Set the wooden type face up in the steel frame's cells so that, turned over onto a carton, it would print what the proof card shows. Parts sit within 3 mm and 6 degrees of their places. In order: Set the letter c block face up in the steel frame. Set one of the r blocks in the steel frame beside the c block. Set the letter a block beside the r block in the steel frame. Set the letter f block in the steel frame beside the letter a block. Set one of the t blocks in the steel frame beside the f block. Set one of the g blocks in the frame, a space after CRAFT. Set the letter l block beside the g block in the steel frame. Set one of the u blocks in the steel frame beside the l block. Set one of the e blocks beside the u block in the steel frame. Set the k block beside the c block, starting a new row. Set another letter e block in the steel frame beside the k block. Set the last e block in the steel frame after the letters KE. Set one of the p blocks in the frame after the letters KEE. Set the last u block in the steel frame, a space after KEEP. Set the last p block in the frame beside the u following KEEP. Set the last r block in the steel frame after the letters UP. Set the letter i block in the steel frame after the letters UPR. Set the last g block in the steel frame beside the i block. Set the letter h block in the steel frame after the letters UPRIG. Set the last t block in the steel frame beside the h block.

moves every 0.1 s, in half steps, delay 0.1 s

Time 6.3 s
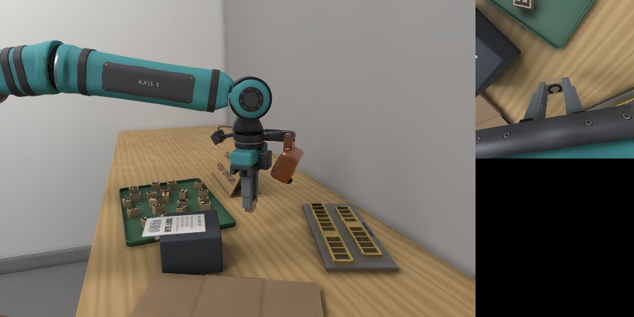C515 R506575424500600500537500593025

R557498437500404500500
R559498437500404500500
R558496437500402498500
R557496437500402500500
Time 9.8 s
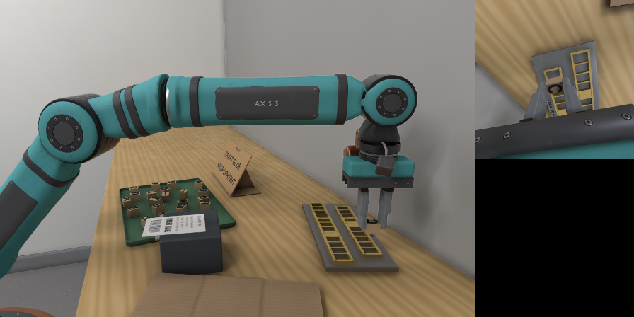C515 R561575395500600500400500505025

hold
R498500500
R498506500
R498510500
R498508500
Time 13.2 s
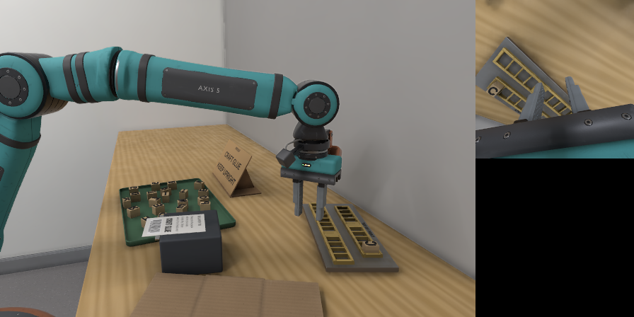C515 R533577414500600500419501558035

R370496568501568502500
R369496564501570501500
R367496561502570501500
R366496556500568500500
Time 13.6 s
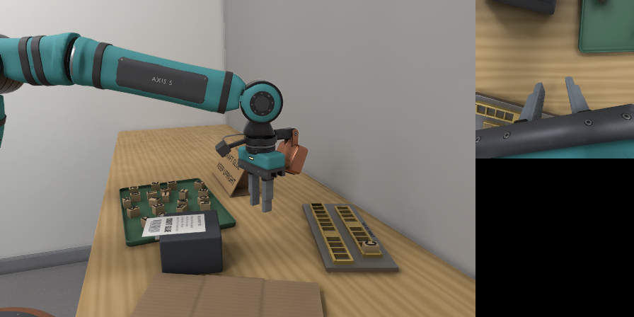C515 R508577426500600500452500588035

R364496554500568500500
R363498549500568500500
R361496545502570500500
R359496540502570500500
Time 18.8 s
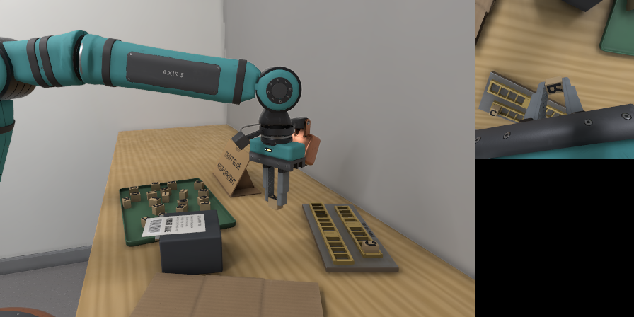C515 R522571416500600500429500570025

R628518454500430500500
R629520454499432498500
R623520455499436498500
R611520460499442498500
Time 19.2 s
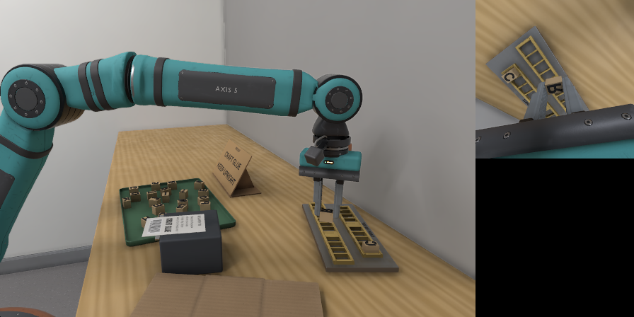C515 R547575407499600500405499532025

R583516470499454498500
R553514480500470498500
R525506489500484498500
hold
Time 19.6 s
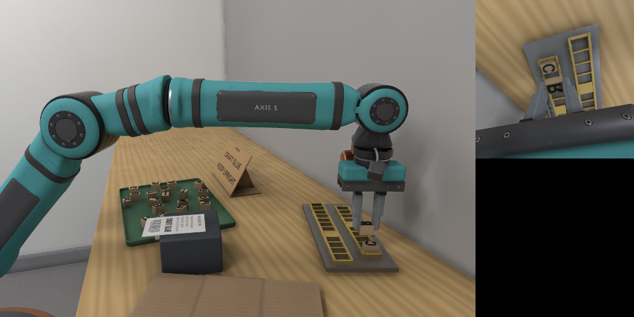C515 R562579401500600500400500505025

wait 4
R496496502
hold
hold
R498496502
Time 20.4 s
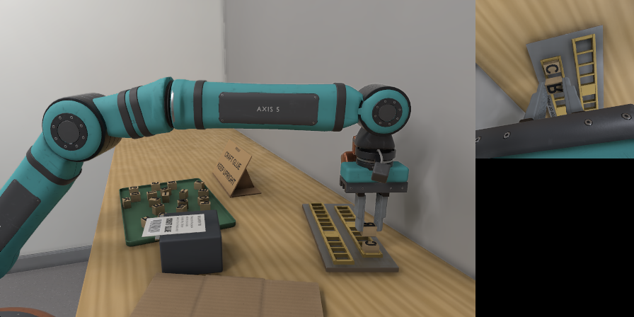C515 R562579401500600500400500504025

hold
hold
R498512500
R498526500498500502500
R498532500
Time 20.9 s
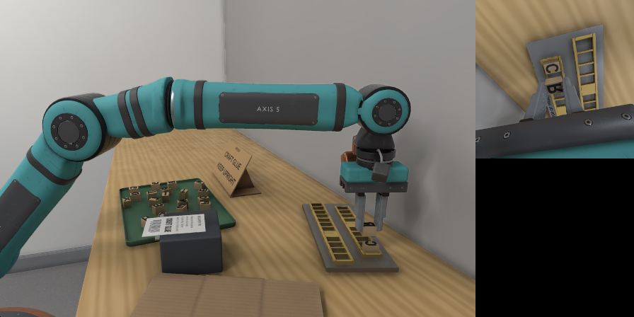C515 R563579401500600500400500504025

R498528502
R496518502
R496510500
hold
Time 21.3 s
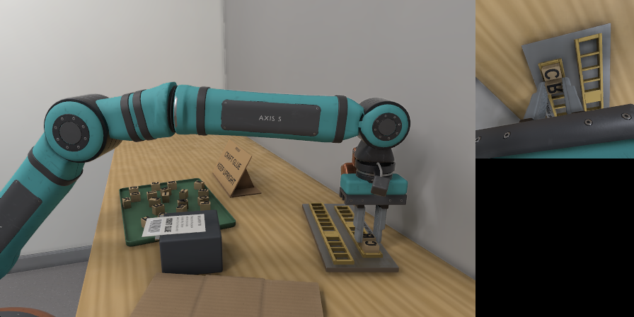C515 R563586401499600500400499504025

R498498500500500500510
hold
hold
hold
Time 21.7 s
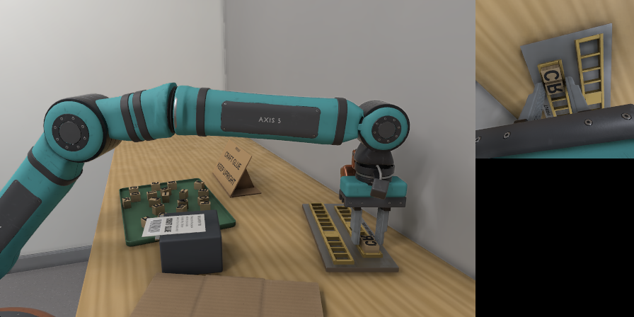C515 R562586401499600500400499504035

R498492500
R498476500500500498500
R496458502500502498500
R484450511500512498500
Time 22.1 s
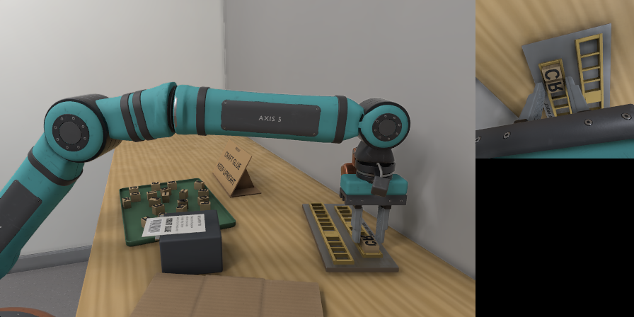C515 R563584401500600500400500504035

R469458519500526500500
R442470538500550500500
R417482553500570500500
R398486570500588500500
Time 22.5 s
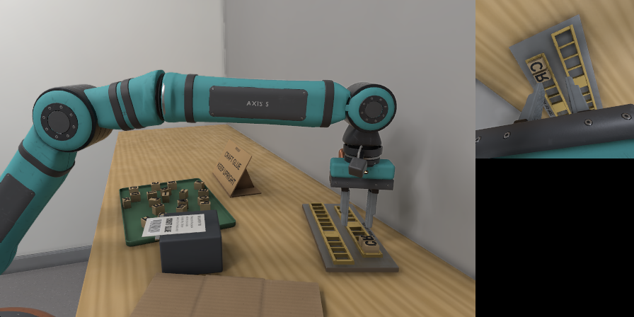C515 R556578405500600500403500526035

R388492576500596500500
R388496580500600500500
R389498582502602499500
R391496584501602499500
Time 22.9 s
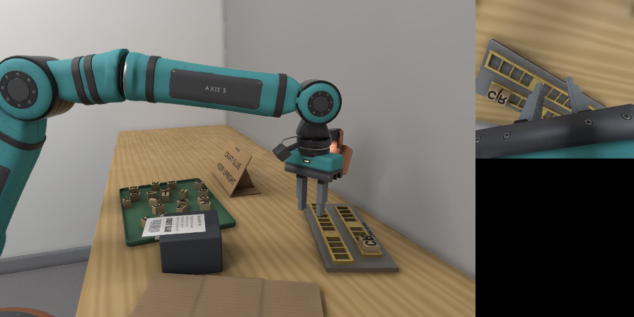C515 R535577420500600499437500577035

R393496587500602500500
R395496590500602500500
R398496595500602500500
R400496597502602500500
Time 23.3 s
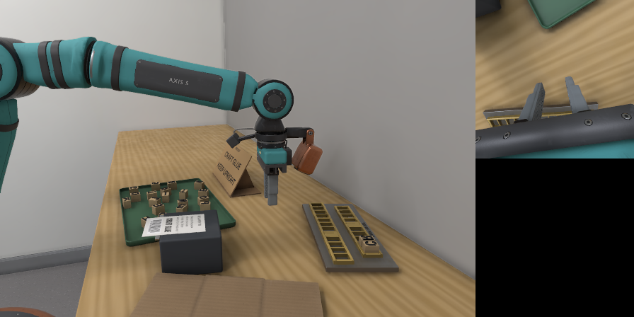C515 R516577436500600500499500600035

R403496599502602500500
R407498601502602500500
R410496604500602500500
R414496606501602502500
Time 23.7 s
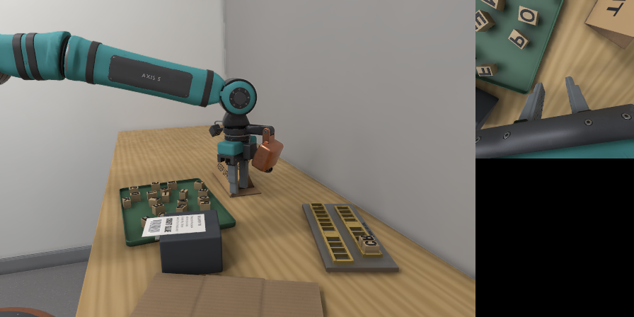C515 R498577455501600500561500579035

R416498610501602501500
R419502612502602501500
R420506611502600501500
R426512606502596501500
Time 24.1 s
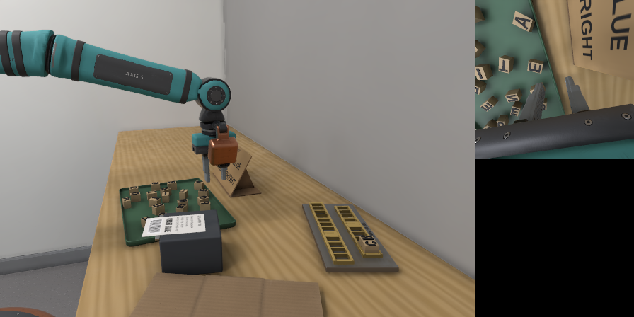C515 R482578476500600500597500524035

R434518597500588500500
R452524576500566502500
R467524551500544502500
R484516525502522501500
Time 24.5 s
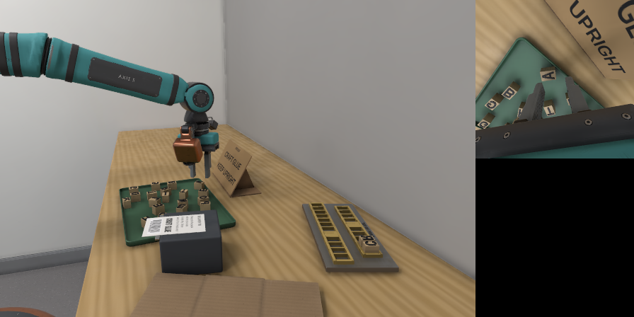C515 R471582493500600499596499473035

hold
hold
R499498498500500500500
hold
hold
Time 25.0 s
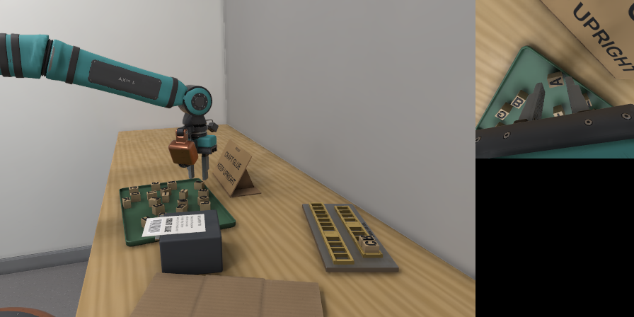C515 R469583495500600500594500466035

R500510500
R501524497
R501528497500498500500
R499522498
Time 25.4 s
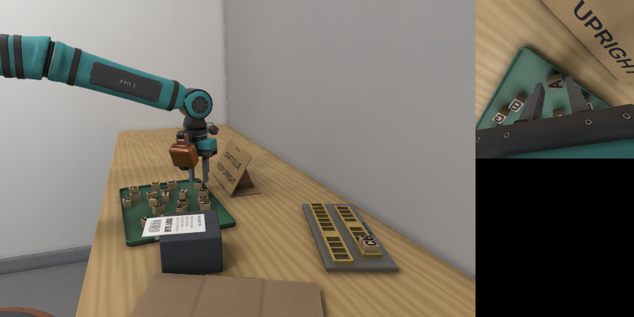C515 R470586495500600500594500466035

hold
R498502501500500500465
hold
hold
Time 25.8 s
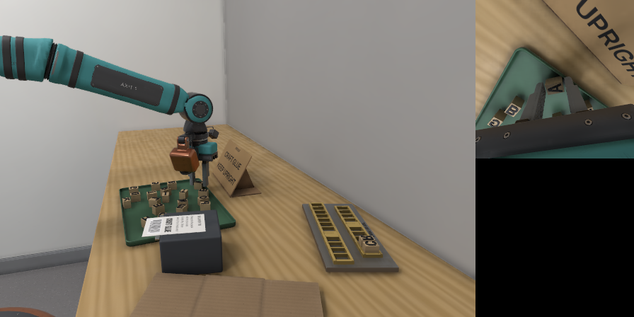C515 R470588494500600500594500467032

R499498498
R499494498
R499472498
R499446498500498500500
R506434487500490500500
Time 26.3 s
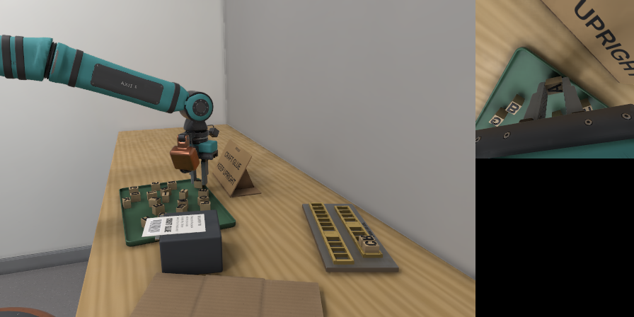C515 R470586494500600500594500467025

R516442473500476500500
R535458446500452500500
R552474424500430500500
R568486404500412500500
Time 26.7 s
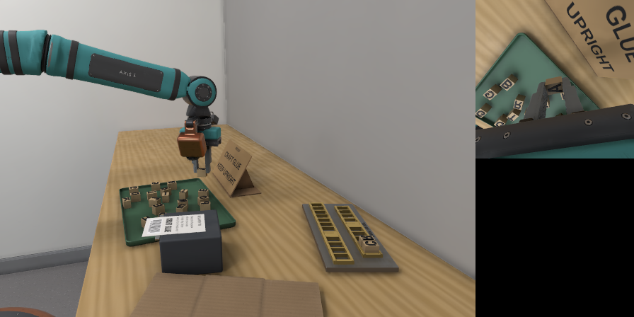C515 R474576488500600500599500488025

R573494396500404498500
R577498393500400498500
R578498392499398498500
R583498395498398499500
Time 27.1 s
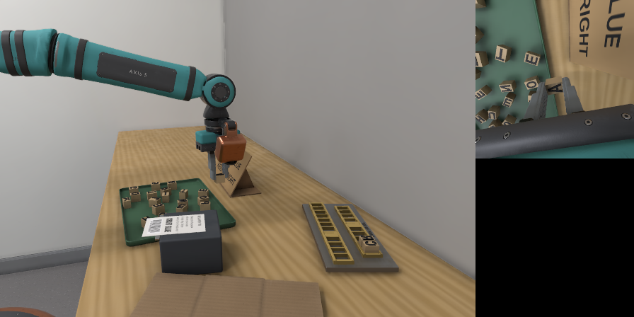C515 R488575469499600501587500549025

R585498398498398499500
R588498402499398499500
R589498406499398498500
R592498408499398498500
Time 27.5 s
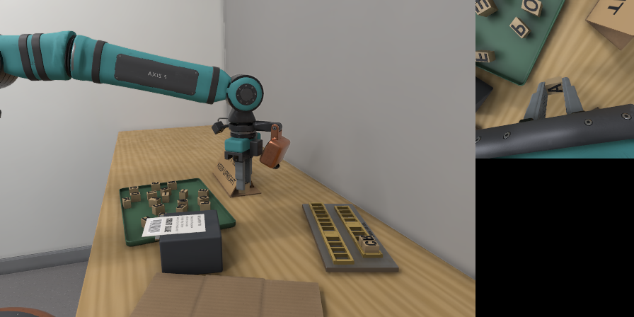C515 R505575450499600500538500593025

R596498411499398498500
R599498413500398498500
R600498419500400500500
R601496422500400500500
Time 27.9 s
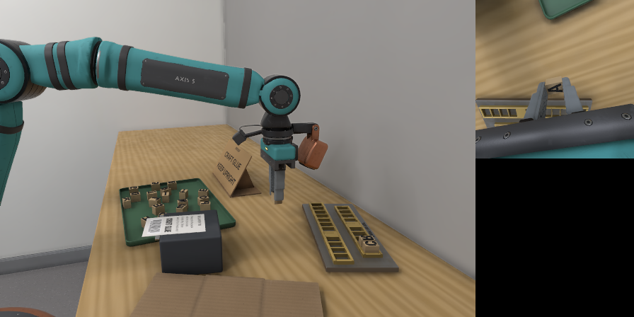C515 R524575433500600500472500596025

R604498424498398499500
R606500425498398499500
R607504428498400499500
R603506435500404500500
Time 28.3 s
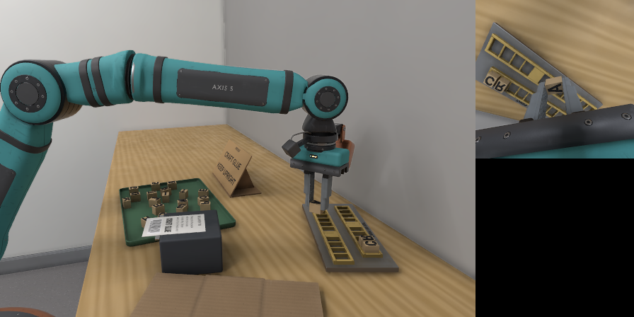C515 R544575418500600500419500559025

R593510441500412500500
R571512456500432500500
R547514472500456498500
R520506487500478498500
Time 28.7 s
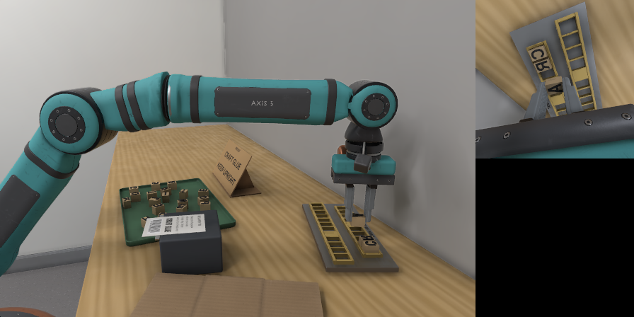C515 R561578408499600500401499510025

hold
hold
hold
R498512500500498500500
R498528500
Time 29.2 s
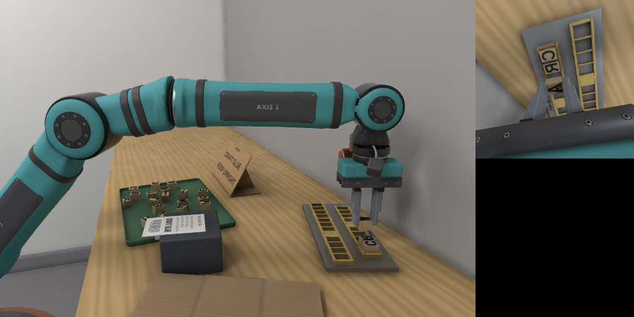C515 R563579407500600500400500504025

R498534500
R498528500
R496518500
R496512500
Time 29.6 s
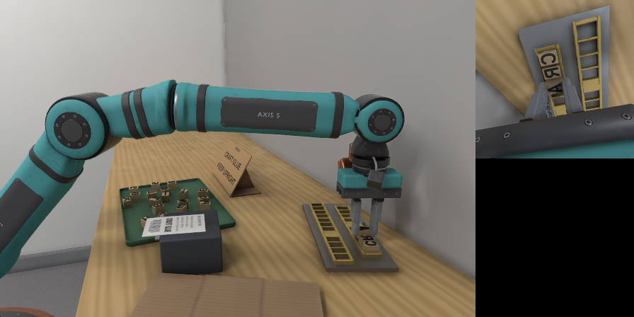C515 R563585406500600500400500503025

hold
R498498502500500500510
hold
hold
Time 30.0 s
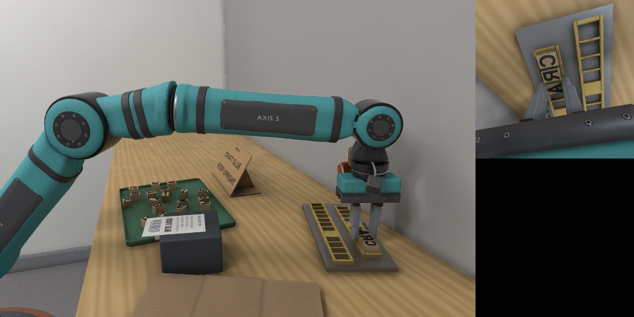C515 R563586406500600500400500503025

hold
R498492500
R498476500
R496456502
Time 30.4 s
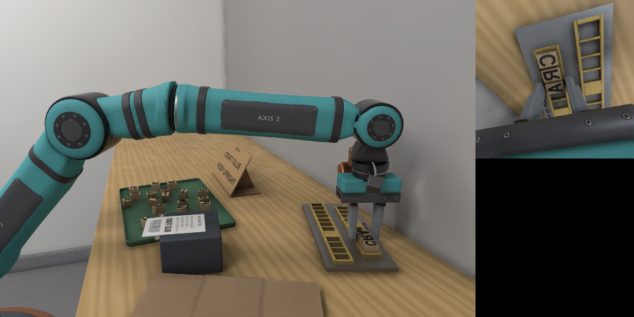C515 R563586406500600500400500503035

R484450509500496500500
R469458519500492500500
R441472536500484500500
R416482551500476500500
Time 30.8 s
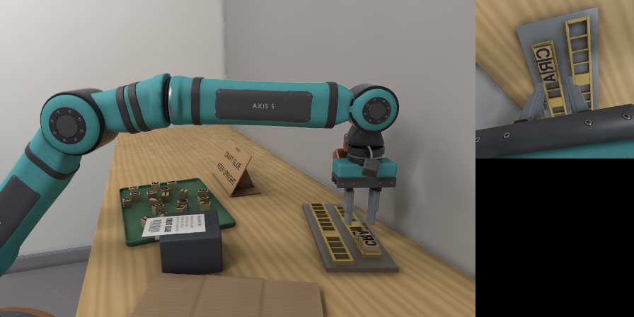C515 R559579409500600500400500500035

R395486562500470500500
R384492565500468500500
R378496563500468500500
R375496556500466500500
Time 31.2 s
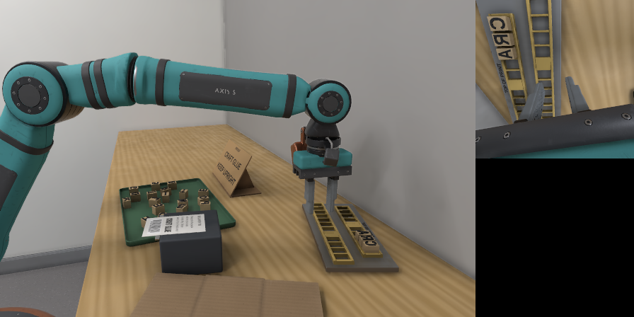C515 R540577420500600500402500481035

R372496549500466500500
R369496542500466500500
R365496533499468502500
R364496526499468502500
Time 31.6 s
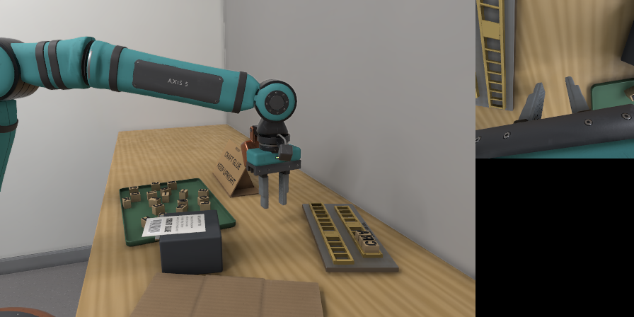C515 R516577429501600500409500459035

R363500517502466501500
R364506510502466501500
R371514507502468501500
R382518505499472502500
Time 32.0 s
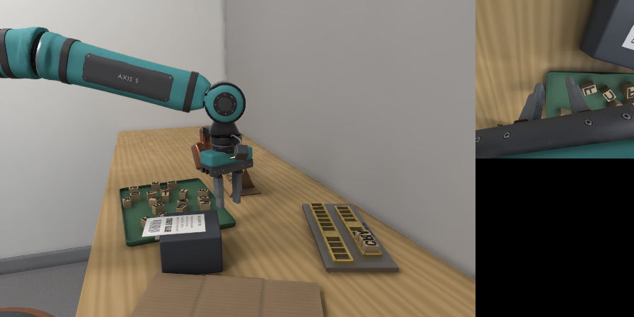C515 R490578432501600500420500440035

R409522502499478502500
R439524500499486502500
R470516500
R489506500
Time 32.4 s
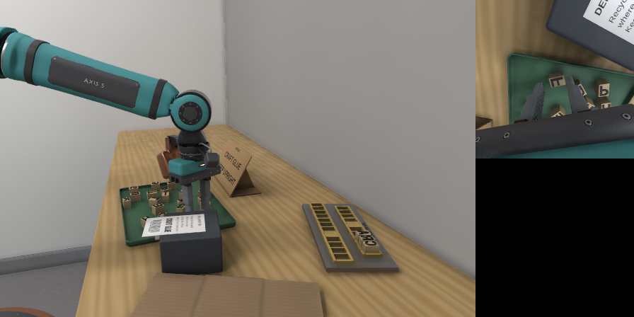C515 R475583432500600499429500430035

hold
hold
R499510499500498500500
R499522499
R499526499
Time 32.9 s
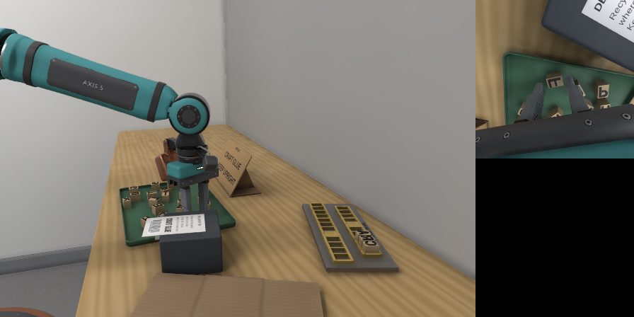C515 R474585432500600500429500429035

R497520500
hold
R497502500501500499465
hold
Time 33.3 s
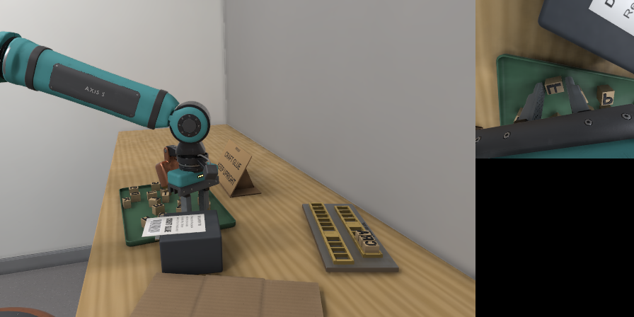C515 R474588432500600500429499429035

R499496501500500500500
R499496501
R499492501
R497470500
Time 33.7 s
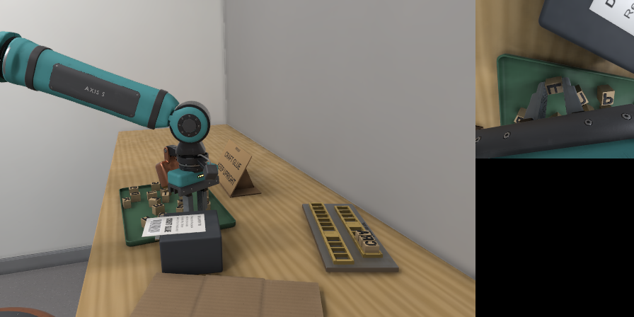C515 R474588432500600500429500429025

R500446500
R516436501500504500500
R537444503500510500500
R575460507500520500500
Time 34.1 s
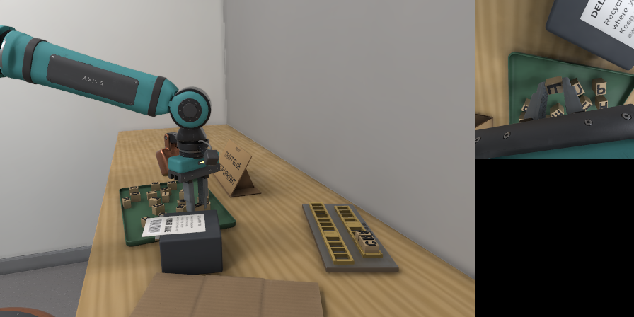C515 R476579432500600500428500430025

R606474507500528500500
R635488504500534500500
R646494499501536498500
R651498491500538497500
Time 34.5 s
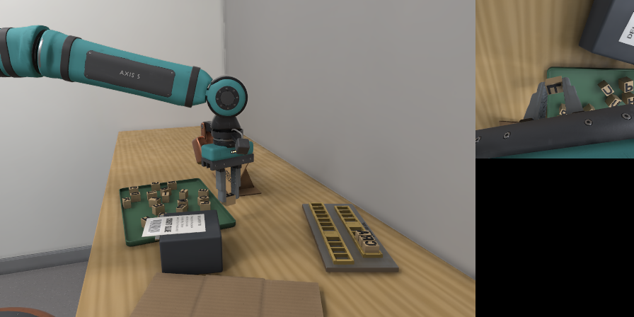C515 R497575433499600500417499445025

R650498482499540497500
R649498471499540497500
R648498459501540498500
R645500449501538498500
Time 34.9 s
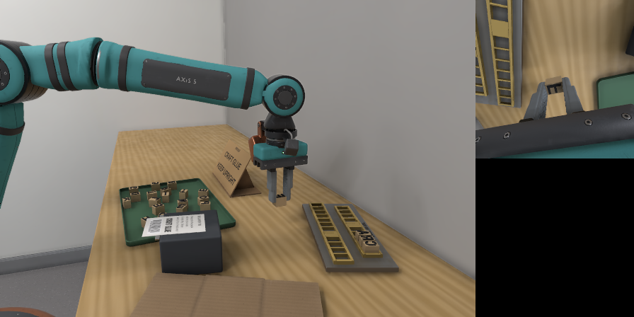C515 R526575429499600500405499468025

R641504442498538499500
R631508438498538500500
R616512438498534498500
R585512450500526498500
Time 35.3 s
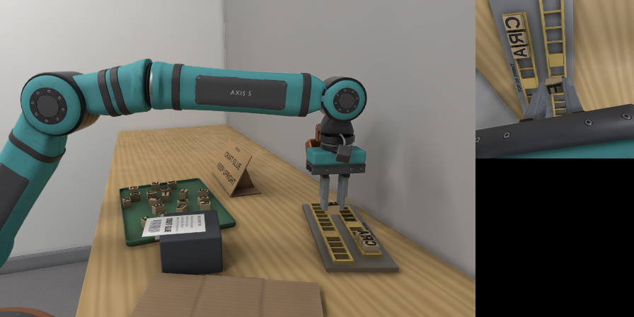C515 R553576418499600500400499493025

R556512466500516498500
R526506484500508498500
hold
R500498500
